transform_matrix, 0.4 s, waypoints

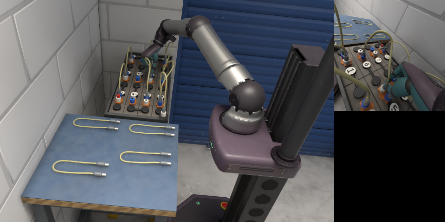R 413 -485 78, -11 20 -97, 86 51 0, 0, tips 16 38 125, 17 56 126, 6 44 71, -10 40 63, -21 39 57. Base. Camera 332 763 792, -2 -79 -61, -100 -5 9
matrix: -0.493 0.862 -0.115 0.413 0.838 0.506 0.204 -0.485 0.234 0.004 -0.972 0.078; gripper: 0.000; thumb: 0.016 0.038 0.125; index: 0.017 0.056 0.126; middle: 0.006 0.044 0.071; ring: -0.010 0.040 0.063; little: -0.021 0.039 0.057
base: 0.000 0.000 0.000

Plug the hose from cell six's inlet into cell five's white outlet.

matrix: -0.493 0.862 -0.117 0.409 0.837 0.506 0.207 -0.485 0.237 0.004 -0.971 0.050; thumb: 0.016 0.054 0.120; index: 0.019 0.040 0.120; middle: 0.006 0.044 0.068; ring: -0.010 0.041 0.060; little: -0.021 0.041 0.054
